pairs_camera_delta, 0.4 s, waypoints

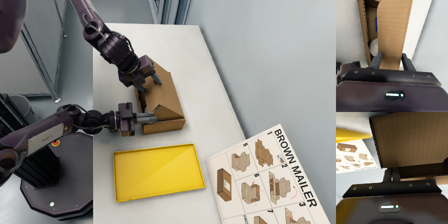R -51 19 745, 97 -7 24, -18 -86 47, 2. L -61 -94 744, 42 38 83, 88 -40 -26, 55. Base. Camera 1589, 16 -54 -83

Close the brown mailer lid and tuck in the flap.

R: position x=+0 y=-1 z=+0 grip=+38 | L: position x=+0 y=+0 z=+2 rotation rx=+0.1 ry=-0.1 rz=-0.2 grip=-1 | base forward=+0 left=+0 turn_left=+0.0
